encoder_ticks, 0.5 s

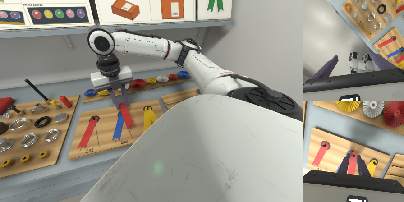R joints 85 50 -72 113 93 -105 88, 413 -220 74, -1 -1 -100, -43 -90 1, 29. L joints 132 44 -99 103 -55 104 -102, 382 198 248, 0 0 -100, 30 -95 0, 128. Torso joints 283. Base. Head -52 46. Camera 120 -63 413, 43 -55 -72, -78 -62 0
3019,2617,1229,3330,3108,854,3049,29,3554,2550,926,3220,1419,3226,892,128,283,0,0,2048,1460,2570

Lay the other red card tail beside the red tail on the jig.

3060,2386,1162,3123,3071,892,3054,24,3554,2551,926,3222,1419,3224,893,128,284,0,0,2048,1461,2570
